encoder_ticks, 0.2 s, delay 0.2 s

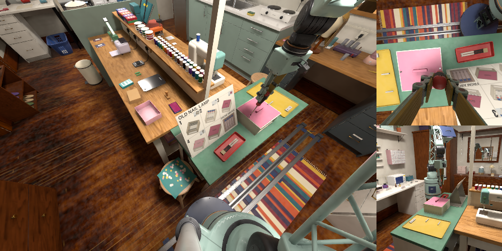R joints -12 26 112 0 42 141, 690 145 1081, 0 0 -100, -78 62 0, 31. Torso joints 149. Base. Camera 41 245 1565, 48 27 -84, 50 -87 0
1908,2347,3321,2051,2524,3649,31,149,0,0,2048

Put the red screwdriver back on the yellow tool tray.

1953,2357,3207,2086,2613,3509,0,149,0,0,2048
